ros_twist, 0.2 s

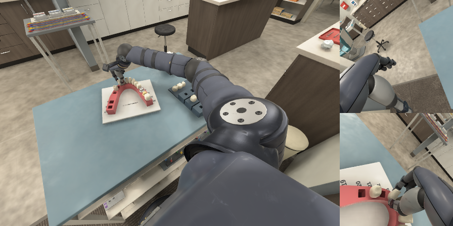R 689 -364 69, 0 0 -100, 100 2 0, 6, tips 16 32 124, 17 60 126, 6 45 63, -10 43 56, -22 42 51. L 460 240 311, 0 0 -100, -100 0 0, 96, tips 15 12 123, 21 -106 124, 4 -106 125, -13 -107 122, -28 -104 102. Base. Head -52 52. Camera 97 -59 563, 38 -48 -79, -78 -62 0

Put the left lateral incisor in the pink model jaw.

right_twist: {linear: {x: 0.000, y: 0.000, z: 0.000}, angular: {x: 0.00, y: 0.00, z: 0.00}}
right_gripper: {position: 0.007}
right_thumb: {thumb_x: -0.007, thumb_y: -0.044, thumb_z: 0.010}
right_index: {index_x: -0.003, index_y: 0.044, index_z: 0.012}
right_middle: {middle_x: 0.000, middle_y: 0.000, middle_z: 0.000}
right_ring: {ring_x: 0.000, ring_y: 0.000, ring_z: 0.000}
right_little: {little_x: 0.000, little_y: 0.000, little_z: 0.000}
left_twist: {linear: {x: 0.000, y: 0.000, z: 0.000}, angular: {x: 0.00, y: 0.00, z: 0.00}}
left_gripper: {position: 0.096}
left_thumb: {thumb_x: 0.000, thumb_y: 0.000, thumb_z: 0.000}
left_index: {index_x: 0.000, index_y: 0.000, index_z: 0.000}
left_middle: {middle_x: 0.000, middle_y: 0.000, middle_z: 0.000}
left_ring: {ring_x: 0.000, ring_y: 0.000, ring_z: 0.000}
left_little: {little_x: 0.000, little_y: 0.000, little_z: 0.000}
cmd_vel: {linear: {x: 0.000, y: 0.000}, angular: {z: 0.00}}
head: {pan: 0.00, tilt: 0.00}
